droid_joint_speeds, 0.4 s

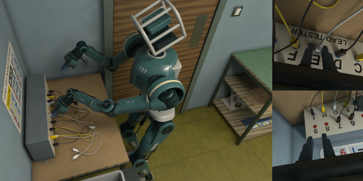R joints 22 28 2 120 27 -99 12, 510 -321 244, 66 0 -75, 0 100 -1, 22. L joints 61 -18 -85 37 21 -57 74, 616 -121 62, 67 -2 -74, 1 100 -1, 22. Torso joints 460. Base. Camera 482 843 1176, -28 -66 -70, -94 32 8

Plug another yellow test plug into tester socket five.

[0.00, 0.00, 0.00, 0.00, 0.00, 0.00, 0.00, 0.80, 0.05, 0.15, 0.04, 0.38, 0.00, -0.25, 0.04, 0.80, 0.000, 0.000, 0.000, 0.000]
